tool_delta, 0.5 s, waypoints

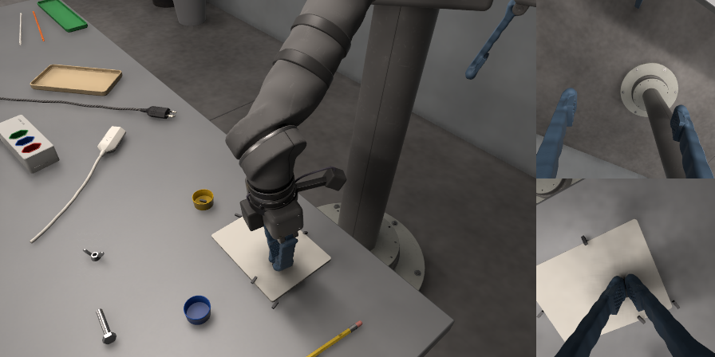R 21 579 428, 9 99 4, 41 0 -91, 1. L 390 349 593, 0 100 0, -85 0 53, 124. Camera 596, 0 68 73, 100 0 0

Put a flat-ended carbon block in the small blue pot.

R481504471498498500499 L500500500
